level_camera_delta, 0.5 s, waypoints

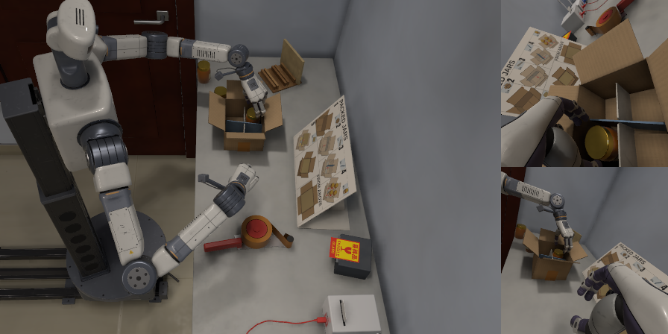R 49 1328 891, -6 91 41, 51 -33 80, 31, tips 15 24 124, 24 70 126, 6 69 125, -10 41 66, -21 39 59. L 110 1425 1297, 13 99 9, -54 -1 84, 62, tips 15 -8 124, 23 -85 126, 6 -86 125, -10 -40 63, -21 -39 58. Base. Camera 1550, 6 81 58, 100 -7 0

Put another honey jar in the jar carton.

R500500500499499500501t500500500i501500500m500500500r500500498l500500500 L468427531500499499501t500500500i500500500m500501501r500500503l500500502 B500500500
